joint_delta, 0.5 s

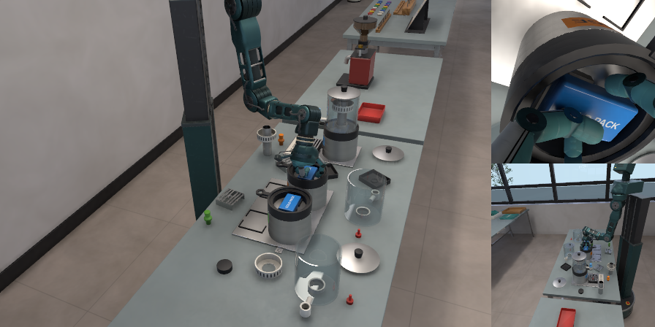R joints 52 4 98 -23 -90 -118, 275 -266 126, 11 22 -97, 43 87 25, 52, tips 0 19 127, 36 21 154, -37 21 153. Torso joints 811. Base. Camera 67 -1544 1008, -1 84 -54, 100 -3 -5

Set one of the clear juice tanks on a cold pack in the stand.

R500502524500477490503t500500497i502501499m499500500 B500500500
